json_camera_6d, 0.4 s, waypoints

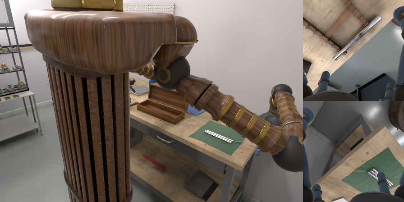R 591 220 1039, -3 92 40, -73 -29 61, 195, tips 0 -110 179, 146 0 157, 0 109 179, -146 0 157. L -254 -29 1662, -3 92 40, 71 30 -64, 195, tips 0 110 179, 145 0 157, 0 -109 179, -146 0 158. Base. Camera 724, 3 -92 -40
{"right": {"position": [0.591, 0.220, 1.039], "rotation": [-0.678, 0.274, -0.682, -0.734, -0.294, 0.612], "gripper": 0.195, "thumb": [0.000, -0.110, 0.179], "index": [0.146, 0.000, 0.157], "middle": [0.000, 0.109, 0.179], "ring": [-0.146, 0.000, 0.157]}, "left": {"position": [-0.254, -0.029, 1.662], "rotation": [0.706, -0.262, 0.658, 0.708, 0.299, -0.640], "gripper": 0.195, "thumb": [0.000, 0.110, 0.179], "index": [0.145, 0.000, 0.157], "middle": [0.000, -0.109, 0.179], "ring": [-0.146, 0.000, 0.158]}, "base": [0.000, 0.000, 0.000]}

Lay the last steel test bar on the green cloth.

{"right": {"position": [0.591, 0.220, 1.039], "rotation": [-0.678, 0.274, -0.682, -0.734, -0.293, 0.612], "gripper": 0.195, "thumb": [0.000, -0.110, 0.179], "index": [0.145, 0.000, 0.158], "middle": [0.000, 0.109, 0.179], "ring": [-0.145, 0.000, 0.158]}, "left": {"position": [-0.256, 0.014, 1.683], "rotation": [0.706, -0.262, 0.658, 0.708, 0.300, -0.640], "gripper": 0.195, "thumb": [0.000, 0.110, 0.179], "index": [0.146, 0.000, 0.157], "middle": [0.000, -0.109, 0.179], "ring": [-0.146, 0.000, 0.157]}, "base": [0.000, 0.000, 0.000]}
